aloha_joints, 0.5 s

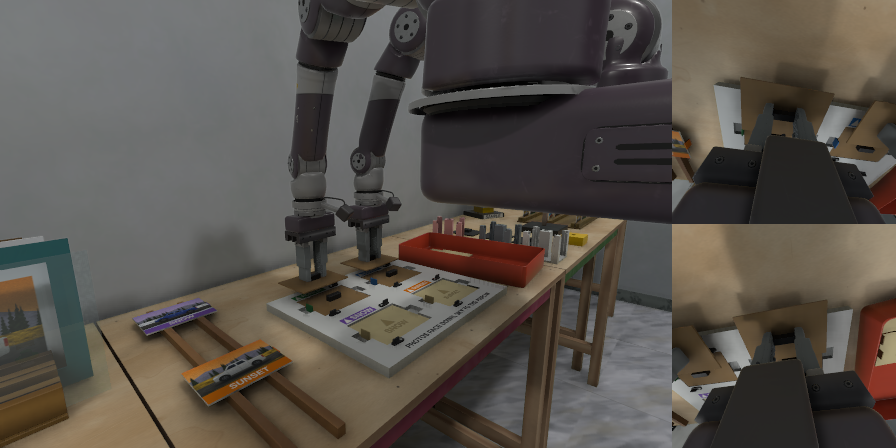R joints -6 64 9 88 -1 20 6, 485 -147 52, -1 0 -100, 0 -100 0, 31. L joints -20 66 10 79 0 26 20, 486 31 54, -1 0 -100, -1 -100 0, 31. Torso joints 766. Base. Camera -60 475 300, 71 -67 -20, -69 -72 -3
[-0.355, 1.156, 0.167, 1.376, 0.003, 0.455, 0.345, 0.33, -0.100, 1.122, 0.153, 1.529, -0.009, 0.350, 0.107, 0.33, 0.766, 0.000, 0.000, 0.000]

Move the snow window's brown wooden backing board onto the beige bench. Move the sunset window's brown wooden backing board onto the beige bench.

[-0.307, 1.478, 0.013, 0.936, -0.004, 0.717, 0.303, 0.24, -0.087, 1.404, 0.023, 1.119, -0.006, 0.598, 0.090, 0.24, 0.766, 0.000, 0.000, 0.000]
